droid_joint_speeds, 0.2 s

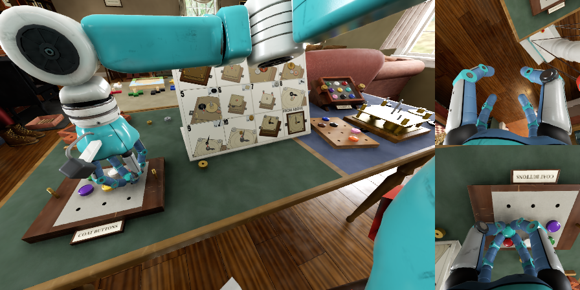R joints 67 21 -71 91 68 -89 57, 411 -28 44, 0 0 -100, 92 39 0, 18, tips 0 -14 123, 16 0 123, 0 17 123, -15 0 122. L joints 83 85 -55 116 -69 103 -36, 375 333 335, 0 0 -100, 0 -100 0, 61, tips 0 37 123, 37 0 123, 0 -37 123, -37 0 123. Torso joints 443. Base. Head -37 37. Camera 146 -52 270, 64 -48 -60, -60 -80 0

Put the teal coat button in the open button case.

[-0.06, -0.02, -0.05, -0.05, -0.06, 0.06, -0.02, 0.98, 0.000, 0.000, 0.000, 0.000, 0.000, 0.000, 0.005, 0.000, -0.007, 0.000, 0.000, 0.000, 0.00, 0.00, 0.00, 0.00, 0.00, 0.00, 0.00, 0.51, 0.000, 0.000, 0.000, 0.000, 0.000, 0.000, 0.000, 0.000, 0.000, 0.000, 0.000, 0.000, 0.000, 0.000, 0.000, 0.00, 0.00, 0.00]
